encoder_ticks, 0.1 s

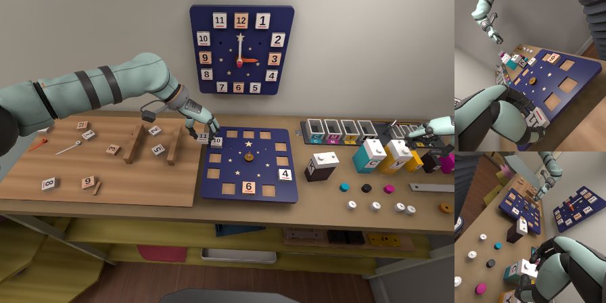R joints 74 98 -80 92 158 -66 -56, 467 -413 153, 0 0 -100, 41 91 0, 13, tips 14 22 91, 15 57 91, 5 37 62. L joints 81 49 -75 80 136 -67 -38, 541 93 97, -1 0 -100, 4 100 0, 27, tips 13 -20 104, 18 -60 105, 3 -60 105. Torso joints 224. Base. Head 3 44. Camera 151 3 540, 61 4 -79, 5 -100 -1
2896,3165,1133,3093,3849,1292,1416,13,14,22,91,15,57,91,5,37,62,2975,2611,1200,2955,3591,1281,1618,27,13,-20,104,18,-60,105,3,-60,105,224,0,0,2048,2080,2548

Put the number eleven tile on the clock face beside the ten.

2895,3166,1133,3093,3851,1292,1416,13,15,21,91,15,57,92,5,37,62,3003,2498,1204,2816,3588,1263,1614,12,14,-33,101,18,-51,103,3,-54,103,224,0,0,2048,2081,2547
